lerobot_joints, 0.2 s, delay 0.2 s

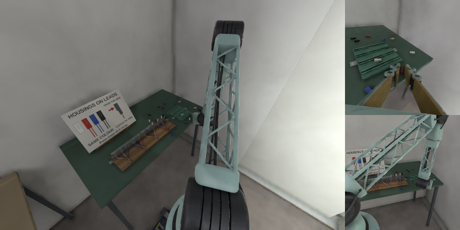R joints 64 60 128 -19 -63 -3, 486 -693 29, 60 -56 -57, -68 -74 0, 19. Torso joints 181. Camera 35 145 820, 49 -58 -65, -76 -64 0
{"j1.pos": 63.5, "j2.pos": 60.0, "j3.pos": 128.0, "j4.pos": -19.2, "j5.pos": -62.6, "j6.pos": -3.2, "grip.pos": 11, "t1.pos": 181.0}

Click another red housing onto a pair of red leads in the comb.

{"j1.pos": 63.5, "j2.pos": 60.3, "j3.pos": 127.9, "j4.pos": -19.1, "j5.pos": -62.8, "j6.pos": -3.3, "grip.pos": 0, "t1.pos": 181.0}
